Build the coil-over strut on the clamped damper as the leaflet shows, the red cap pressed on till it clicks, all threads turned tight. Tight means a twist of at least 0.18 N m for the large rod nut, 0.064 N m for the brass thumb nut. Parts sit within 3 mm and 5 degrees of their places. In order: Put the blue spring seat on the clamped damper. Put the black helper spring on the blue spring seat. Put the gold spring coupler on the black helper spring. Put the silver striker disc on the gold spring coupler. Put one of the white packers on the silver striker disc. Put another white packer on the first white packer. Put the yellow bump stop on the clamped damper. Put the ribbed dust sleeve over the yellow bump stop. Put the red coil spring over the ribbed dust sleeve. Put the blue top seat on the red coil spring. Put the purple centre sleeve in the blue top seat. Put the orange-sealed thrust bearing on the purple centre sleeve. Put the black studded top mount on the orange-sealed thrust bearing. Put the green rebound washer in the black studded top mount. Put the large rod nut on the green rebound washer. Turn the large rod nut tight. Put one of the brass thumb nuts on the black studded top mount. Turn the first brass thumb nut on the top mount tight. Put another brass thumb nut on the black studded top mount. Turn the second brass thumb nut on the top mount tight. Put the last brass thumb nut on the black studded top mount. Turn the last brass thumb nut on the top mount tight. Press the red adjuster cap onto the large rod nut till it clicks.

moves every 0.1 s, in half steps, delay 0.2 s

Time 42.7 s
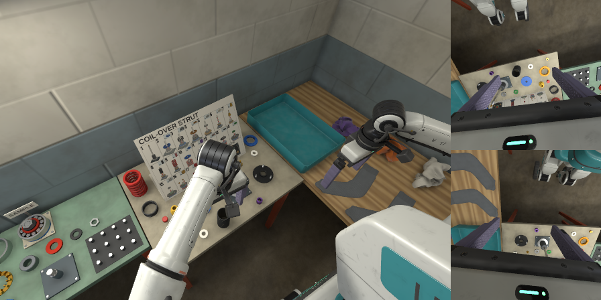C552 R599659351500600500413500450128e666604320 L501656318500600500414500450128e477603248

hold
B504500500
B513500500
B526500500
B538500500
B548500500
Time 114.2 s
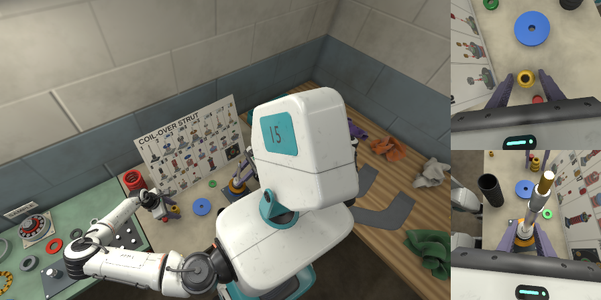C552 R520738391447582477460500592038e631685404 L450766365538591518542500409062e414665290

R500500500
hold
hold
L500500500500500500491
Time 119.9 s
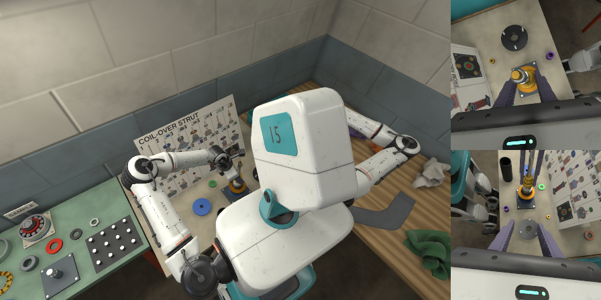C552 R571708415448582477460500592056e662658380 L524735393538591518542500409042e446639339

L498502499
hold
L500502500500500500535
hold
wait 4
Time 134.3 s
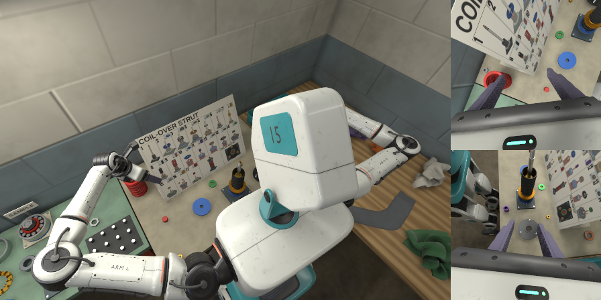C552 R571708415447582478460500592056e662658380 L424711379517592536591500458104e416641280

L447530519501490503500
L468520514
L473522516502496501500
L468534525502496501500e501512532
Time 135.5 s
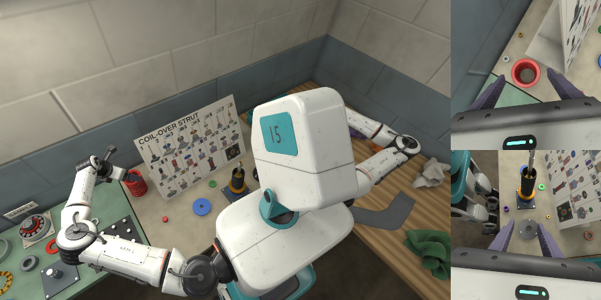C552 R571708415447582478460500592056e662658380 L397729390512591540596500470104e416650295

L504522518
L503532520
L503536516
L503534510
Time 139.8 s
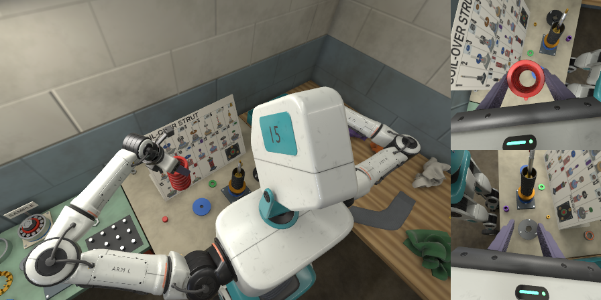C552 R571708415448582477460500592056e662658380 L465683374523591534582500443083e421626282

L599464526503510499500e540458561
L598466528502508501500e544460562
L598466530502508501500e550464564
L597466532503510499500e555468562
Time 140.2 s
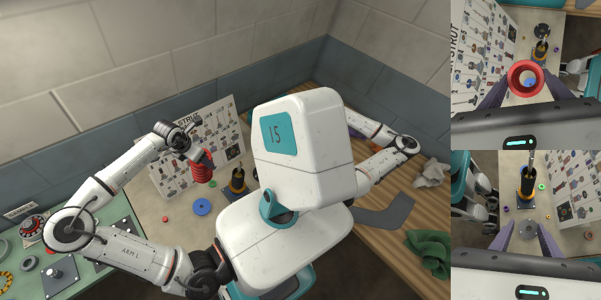C552 R571708415448582477460500592056e662658380 L487677380527591532577499437083e429616295

L596466534501510498500e558472559
L592466533501508498500e562476558
L580472526503506499500e554482546
L557478518503506499500e537488532
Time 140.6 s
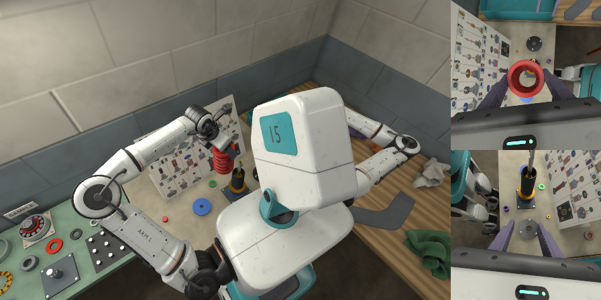C552 R571708415448582477460500592056e662658380 L508671387529591530573500432083e441609309

L530484511
L509490503
L500492500
hold
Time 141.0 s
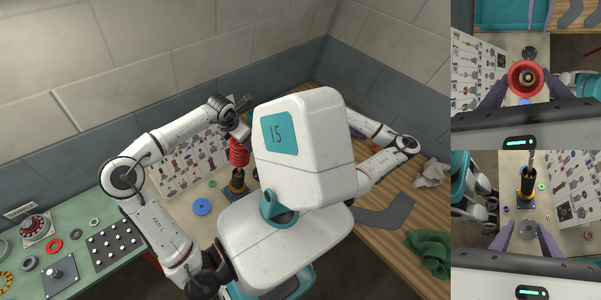C552 R571708415447582477460500592056e662658380 L522667392530591529570499429083e450606317

hold
hold
L501504503499500504500
L506518506495500507500
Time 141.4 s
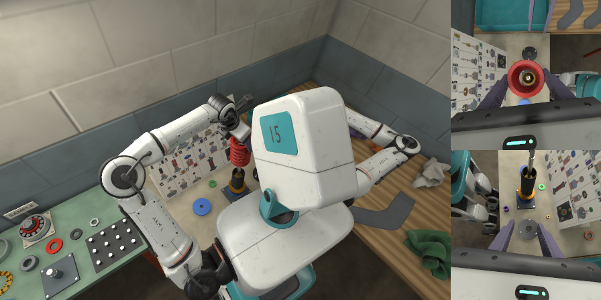C552 R571708415448582477460500592056e662658380 L522667392530591529570500429083e450606318

L506544506
L502568501
L498582495
L499578497e497518516
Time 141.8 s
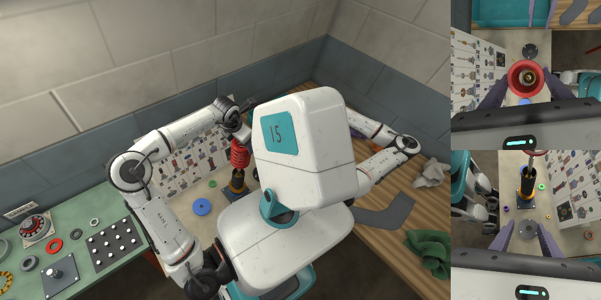C552 R571708415447582477460500592056e662658380 L523675393527592527570500429083e453607321

L501564498e501514515
L501544498e502510511
L499532497e501508509
L499532497e500508511
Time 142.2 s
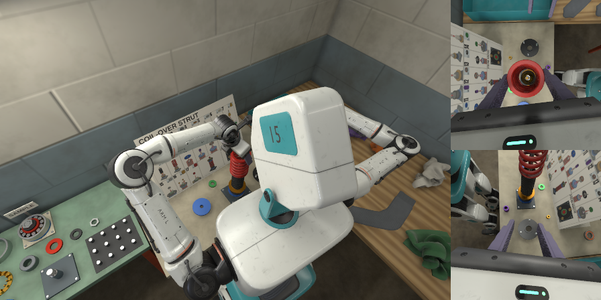C552 R571708415448582477460500592056e662658380 L523692393527592527570500429083e452611325

L499536497e502510511
L501544498e505510515
L499558497e508516520
L499572497e510520525
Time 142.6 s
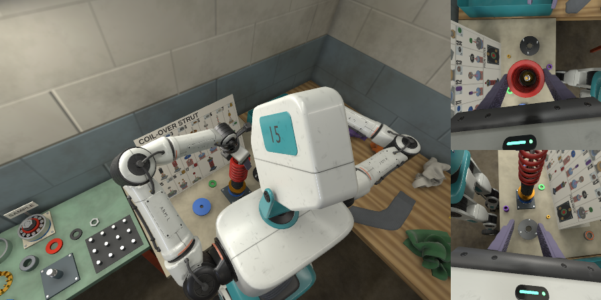C552 R571708415448582477460500592056e662658380 L523701393527592527570500429083e452613327

L499574497e513524528
L499566497e514522526
L499546496e512516519
L499526497e509508512
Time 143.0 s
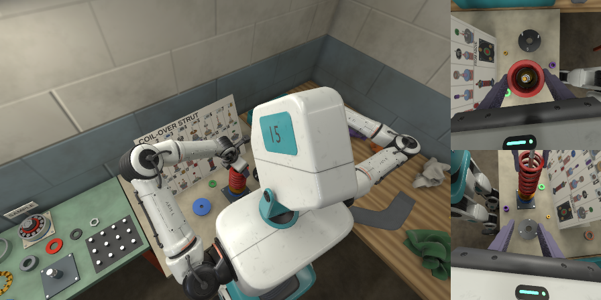C552 R571708415448582477460500592056e662658380 L523718393527592527570500429083e454617333

L501506498e505502504
Le502500501
L499496497
hold
L498502499500500500525
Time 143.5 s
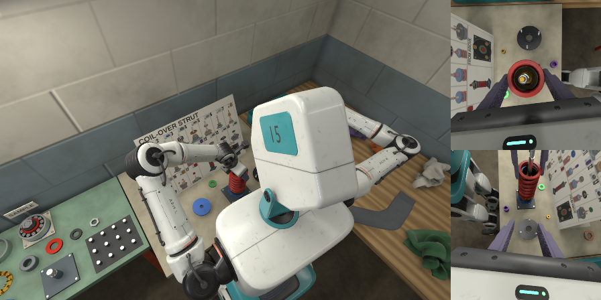C552 R571708415448582477460500592056e662658380 L523723393528592527570500429083e456619335

hold
hold
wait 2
L501500498
L501496498
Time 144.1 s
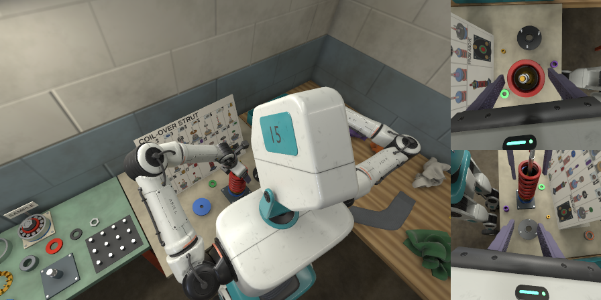C552 R571708415447582477460500592056e662658380 L523724393528592527570500429108e456620335

L496482494
L489464490
L481448483497502501500
L476446477497504503500
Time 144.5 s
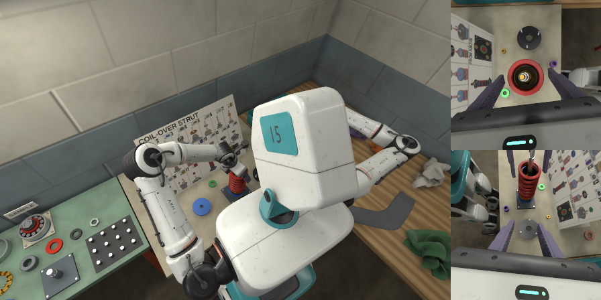C552 R571708415447582477460500592056e662658380 L522721392527592527570500429108e455619334

L476460477497504503500
L476478479494506504500
L469492479494506506500
L464502477494506506500
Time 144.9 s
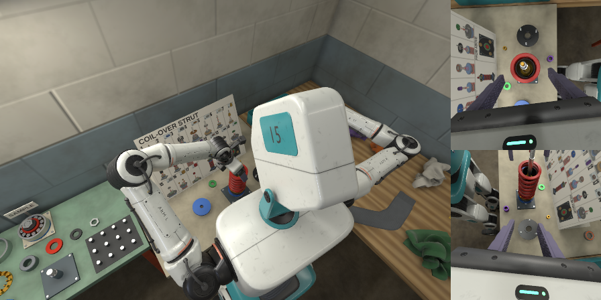C552 R571708415447582477460500592056e662658380 L517711387526593525568500427108e449616327

L444520467492508510500
L425540459489508513500e471510479
L422558458489508513500e474514482
L422570462490506511500e476520489
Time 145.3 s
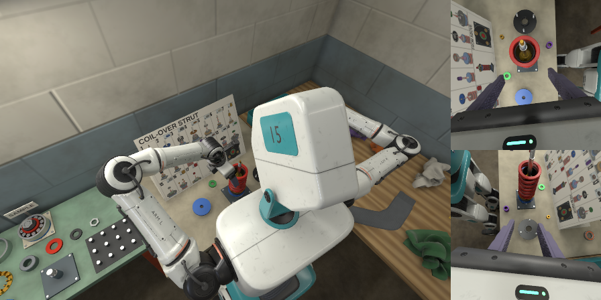C552 R571708415447582477460500592056e662658380 L507714381522596518564500423108e444617323

L425578465490504511500e479526499
L430582469491502514500e475540506
L437586474491502514500e465564509
L443586476492502512500e461580508
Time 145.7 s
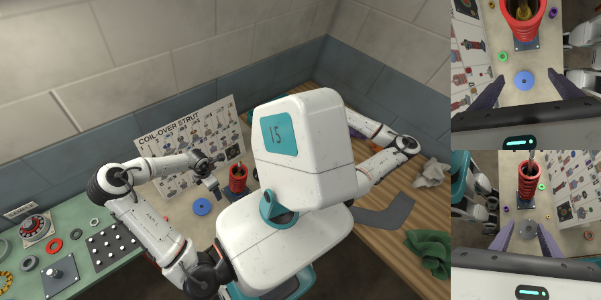C552 R571708415447582478460500592056e662658380 L490729373514599510561500420108e438621320

L455574482492502510500e468572506
L470556489495500509500e484558509
L482540496497500508500e494540511
L490530499498502506500e499530510
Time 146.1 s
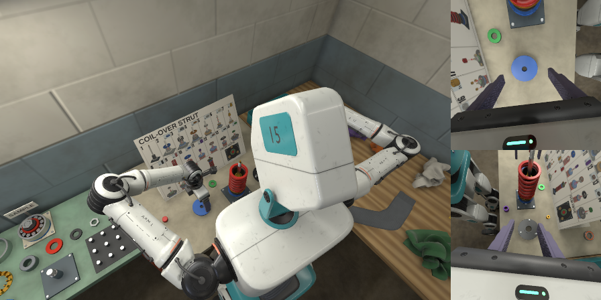C552 R571708415447582478460500592056e662658380 L479746368506600504559499420108e430637322

L492530499496502505500
L494532500495500507500
L496522499
hold
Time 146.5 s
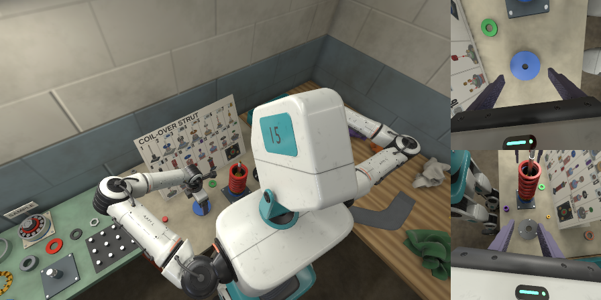C552 R571708415448582478460500592056e662658380 L477754368501600501559500419108e430644324

hold
hold
L505514504e497522503
L510528508e495544507
